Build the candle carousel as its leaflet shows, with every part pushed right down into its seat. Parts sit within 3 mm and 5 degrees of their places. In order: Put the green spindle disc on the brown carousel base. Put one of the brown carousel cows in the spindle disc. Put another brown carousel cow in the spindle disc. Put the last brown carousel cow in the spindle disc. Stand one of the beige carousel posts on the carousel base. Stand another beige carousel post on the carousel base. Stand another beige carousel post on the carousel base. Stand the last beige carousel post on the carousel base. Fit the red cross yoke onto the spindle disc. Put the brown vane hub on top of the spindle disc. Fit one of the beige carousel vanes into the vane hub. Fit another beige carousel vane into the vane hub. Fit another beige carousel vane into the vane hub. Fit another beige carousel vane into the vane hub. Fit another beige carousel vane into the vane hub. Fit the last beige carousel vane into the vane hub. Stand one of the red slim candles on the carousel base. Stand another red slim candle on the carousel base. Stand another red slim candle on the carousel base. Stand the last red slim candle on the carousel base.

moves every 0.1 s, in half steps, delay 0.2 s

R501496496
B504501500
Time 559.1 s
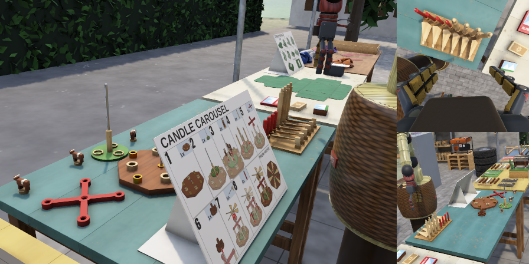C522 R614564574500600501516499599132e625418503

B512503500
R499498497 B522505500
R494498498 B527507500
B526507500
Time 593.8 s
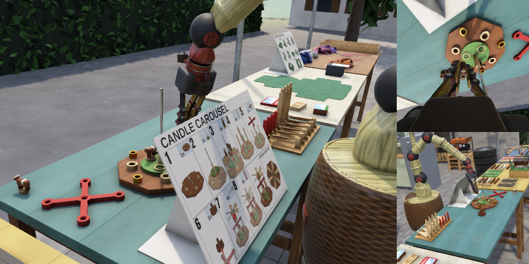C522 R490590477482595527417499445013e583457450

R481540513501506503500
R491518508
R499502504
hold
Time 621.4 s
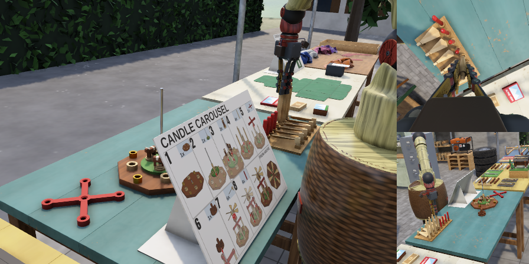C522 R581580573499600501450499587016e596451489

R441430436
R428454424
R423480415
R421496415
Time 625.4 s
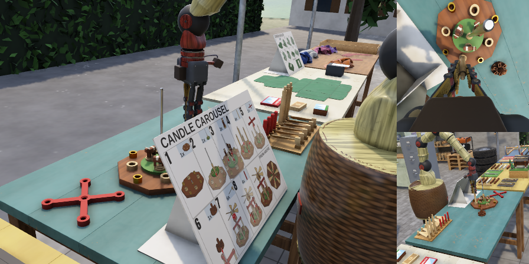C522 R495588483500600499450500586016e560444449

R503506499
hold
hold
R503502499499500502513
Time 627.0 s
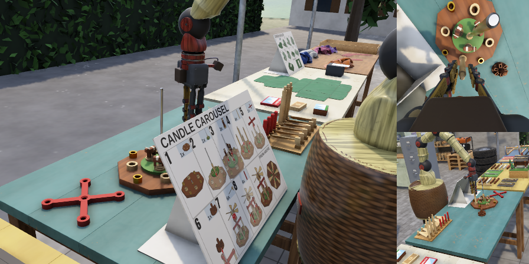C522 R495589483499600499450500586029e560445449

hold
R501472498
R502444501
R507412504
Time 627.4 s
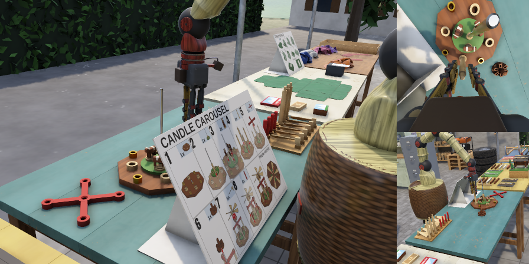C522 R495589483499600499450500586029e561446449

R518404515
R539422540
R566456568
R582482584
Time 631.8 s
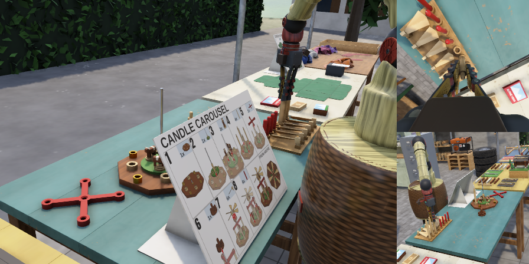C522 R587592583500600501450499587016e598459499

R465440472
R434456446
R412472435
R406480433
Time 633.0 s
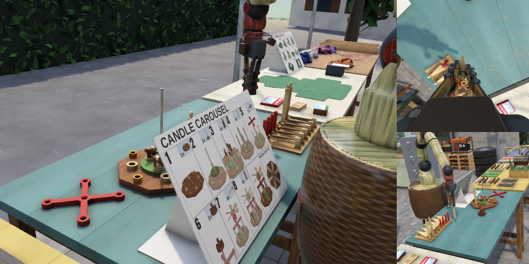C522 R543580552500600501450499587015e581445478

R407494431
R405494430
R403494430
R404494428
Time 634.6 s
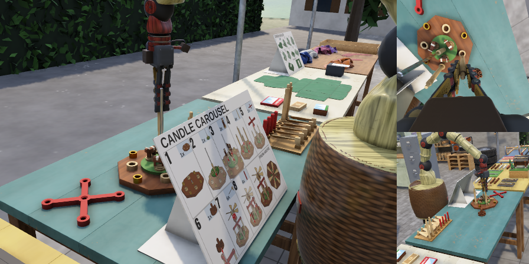C522 R470581499500600500450500587015e547451458

hold
hold
hold
R501504498
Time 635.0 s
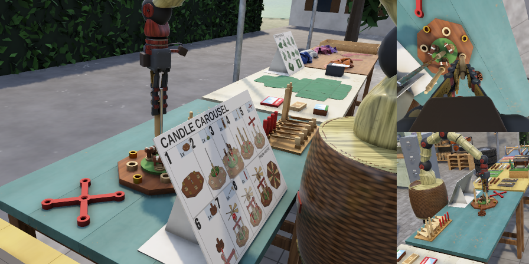C522 R469583498499600500450499587015e545452457

R501510496499500502500
R503512497
R503510497
R503512497
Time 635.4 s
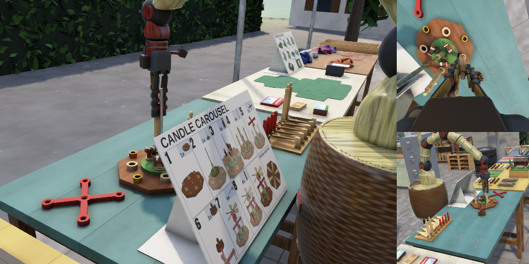C522 R469585498499600500450499587015e545453458

R503518497
R503520499
R501518498
hold
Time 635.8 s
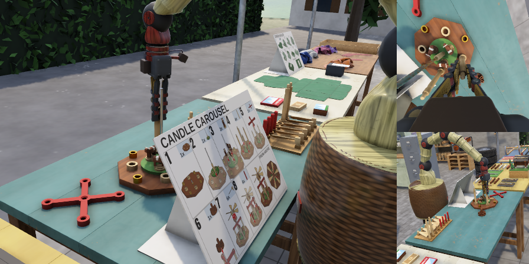C522 R469588498498600500450499587015e544454458

hold
R503506499
hold
hold
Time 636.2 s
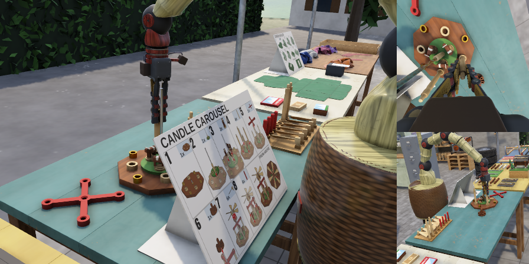C522 R469589498499600500450499587015e543455459

R503502499500500500513
R503498499
hold
hold
hold
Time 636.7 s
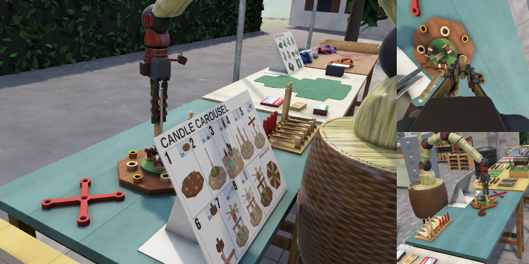C522 R469589498499600500450500587016e543456459

hold
hold
hold
hold
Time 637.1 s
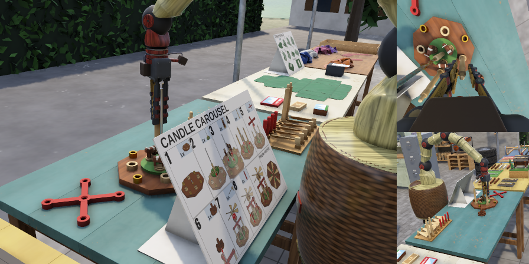C522 R469589498499600500450500587029e543455459

hold
R501470498
R503442499
R506412502
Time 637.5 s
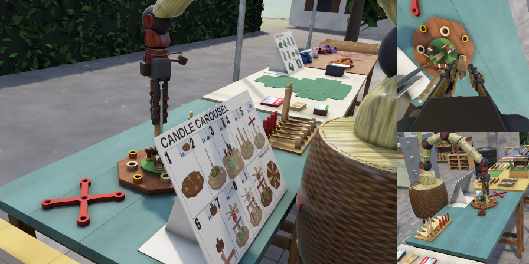C522 R469589498499600500450500587029e543455459

R517406506
R543422529
R571452551
R594480567
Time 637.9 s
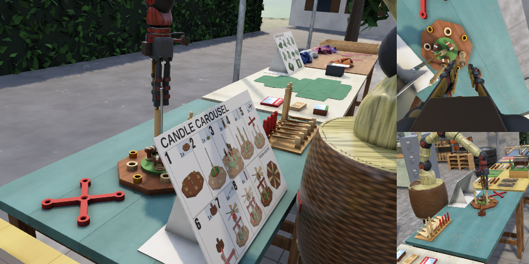C522 R471573499498600500450499587029e549448456

R594488571
R597494570
R596496568
R594496565
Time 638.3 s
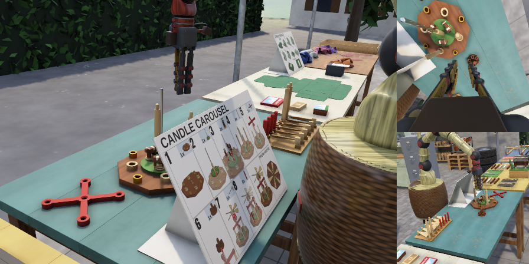C522 R489569513498600500450499587029e559443459

R594496565
R596496568
R596498568
R596498568
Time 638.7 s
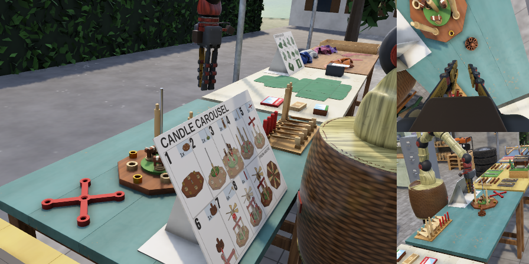C522 R507569527498600500450499587029e568441464

R596496568501500498507
R596496568
R594496567
R594496567
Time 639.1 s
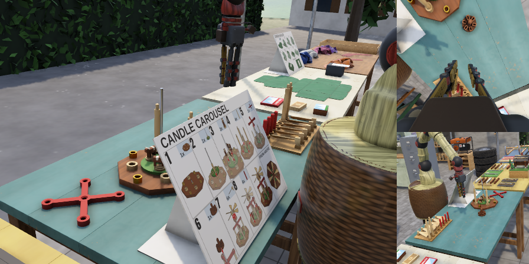C522 R527569542498600499450500587029e575440470

R594496567
R594496567
R594496567
R596498568
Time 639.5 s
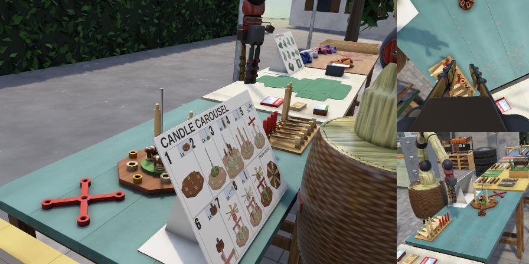C522 R545568556498600499450500587036e582441476

R595498570
R596498568
R594498567
R594500567
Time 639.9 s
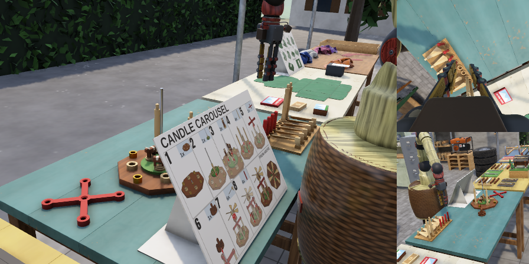C522 R564569571499600499450500587036e589444484

R592502564
R584508559
R570514549
R550520533
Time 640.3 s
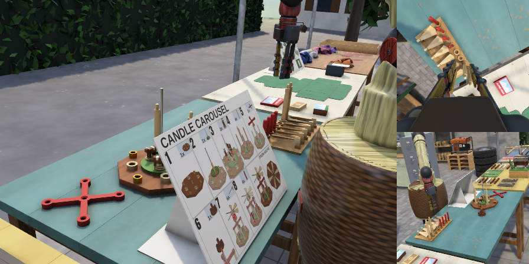C522 R583569585499600499450500587036e596449493

R530522518
R513516506
Re499518502
hold
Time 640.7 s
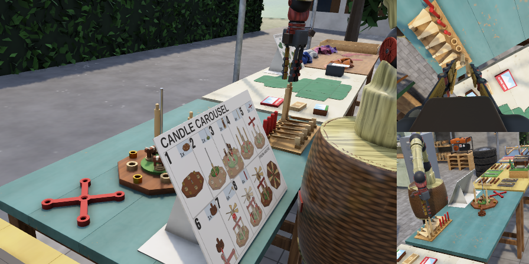C522 R592574592499600500450500587036e601454499

R501496496
hold
R503510497
R503532497503502499500
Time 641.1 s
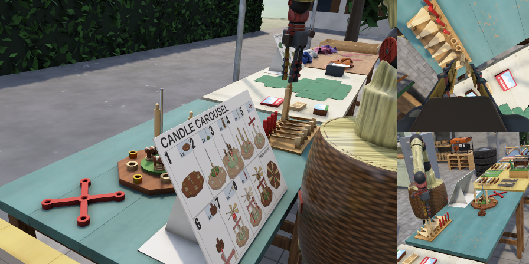C522 R592574592499600500450500587036e601455500

R502554494
R502564494
R501558496502500501464
R501546496
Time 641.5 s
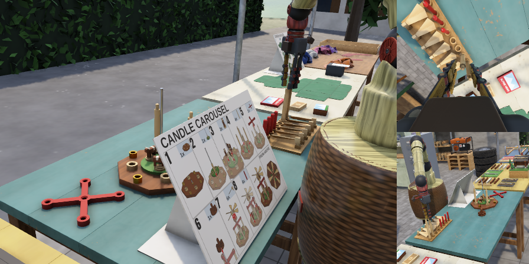C522 R592583591500600501451499587036e600457501

R501528496
hold
hold
hold
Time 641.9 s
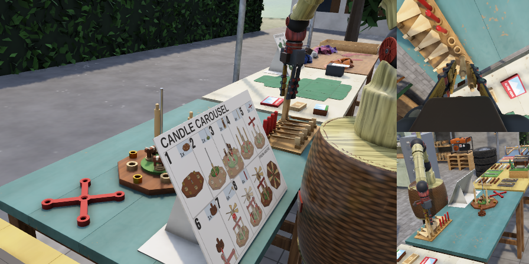C522 R592592591500600501451499587034e600462504

hold
hold
hold
hold
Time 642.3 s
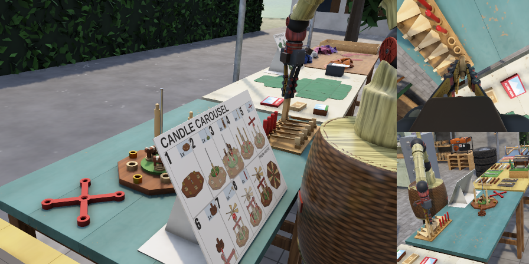C522 R592591591500600501451499587016e600462504

R503472499
R501444496
R495412484
R485402463
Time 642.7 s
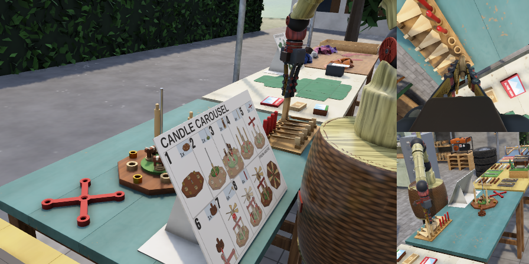C522 R592589591500600501451499587015e600462504

R469410441
R459428421
R450454403
R447468398
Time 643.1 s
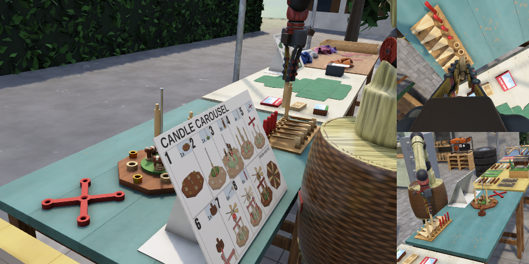C522 R588571583500600502451498587015e599450494

R444484395
R445492393
R445496393
R445496393
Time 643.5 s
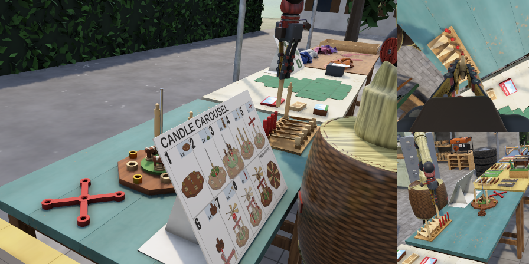C522 R577566563500600502451498587015e596440478

R445498393
R443498393
R440498394
R437496399
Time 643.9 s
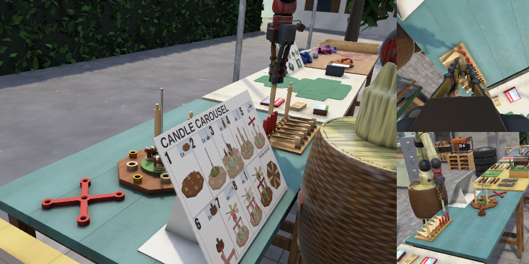C522 R565566542500600502451498587015e594434464

R434498400
R431498403
R427498404
R423498407
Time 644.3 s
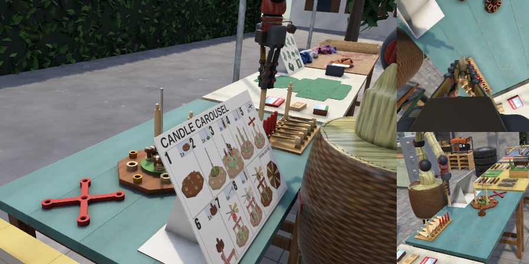C522 R552566521500600502451498587015e592430452

R420498410
R416498415
R413498418
R410498422
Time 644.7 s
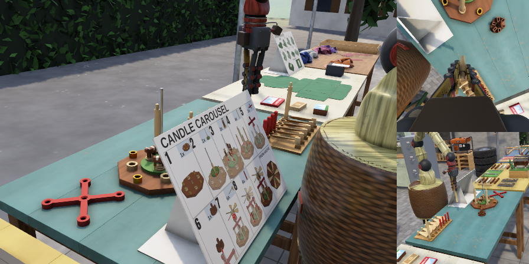C522 R536566503500600502451498587015e590429444

R408498423
R408498423
R408498423
R407498425
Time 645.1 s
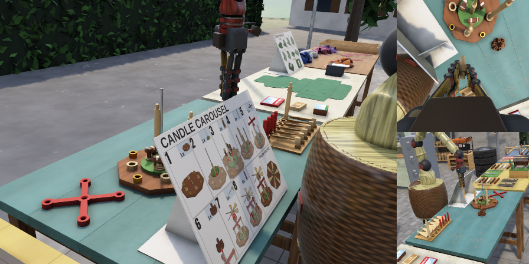C522 R518566487500600502451499587015e584429441

R407504425
R408508427
R410520428
R415532432
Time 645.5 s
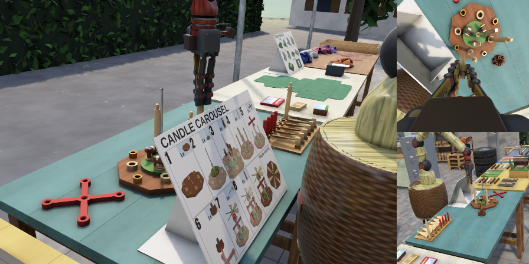C522 R499567472500600501451499587015e575431439

R430550443
R449558458
R472558476
R489546490
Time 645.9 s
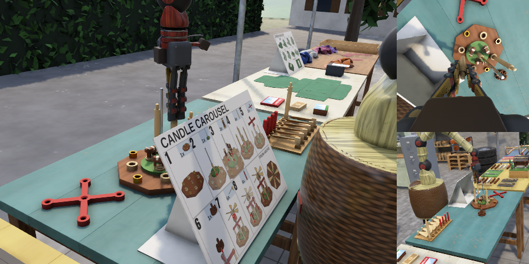C522 R483574459501600501451499587015e562436437

R499526497
hold
R502500501
hold
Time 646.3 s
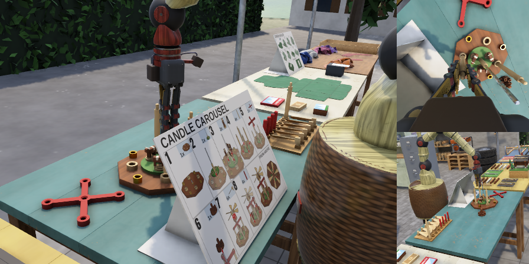C522 R480583457500600501451499587015e555441437

hold
hold
hold
R503496503
